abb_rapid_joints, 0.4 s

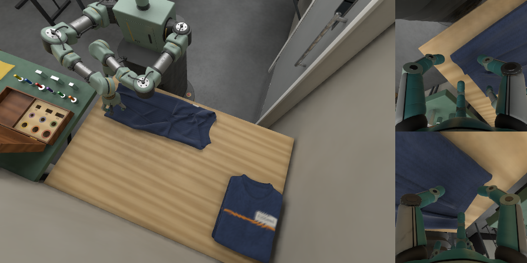R joints 107 8 -113 92 -105 98 -41, 481 -37 856, 0 -21 -98, 0 -98 21, 71, tips 0 -44 147, 38 22 146, -38 22 147. L joints 88 -2 -81 112 -131 124 161, 325 -91 880, 0 0 -100, 0 100 0, 71, tips 0 44 147, 38 -22 147, -38 -22 147. Torso joints 254. Base. Camera 777 551 1822, -32 -8 -94, -36 93 4
T_ROB_R: MoveAbsJ [107.4,8.0,-112.8,92.4,-105.1,97.8,-41.3], vmax, fine, tool0;
T_ROB_R: g_MoveTo 71.0;
T_ROB_R: Set_thumb [0.0,-43.6,146.9];
T_ROB_R: Set_index [37.6,21.6,146.1];
T_ROB_R: Set_middle [-37.6,22.1,147.0];
T_ROB_L: MoveAbsJ [88.3,-2.4,-80.8,111.5,-131.2,123.5,161.0], vmax, fine, tool0;
T_ROB_L: g_MoveTo 71.4;
T_ROB_L: Set_thumb [0.0,43.7,146.9];
T_ROB_L: Set_index [37.8,-22.1,146.8];
T_ROB_L: Set_middle [-37.6,-22.0,146.7];
Set_torso [253.5];
Set_base [0.0,0.0,0.0];

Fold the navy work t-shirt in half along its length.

T_ROB_R: MoveAbsJ [104.6,7.8,-113.9,92.5,-106.9,95.6,-39.3], vmax, fine, tool0;
T_ROB_R: g_MoveTo 70.6;
T_ROB_R: Set_thumb [0.0,-44.3,147.0];
T_ROB_R: Set_index [37.4,21.3,146.1];
T_ROB_R: Set_middle [-37.4,21.6,146.5];
T_ROB_L: Set_thumb [0.0,44.2,146.9];
T_ROB_L: Set_index [37.7,-21.6,146.7];
T_ROB_L: Set_middle [-38.0,-21.7,146.6];
Set_base [0.0,-0.2,0.0];
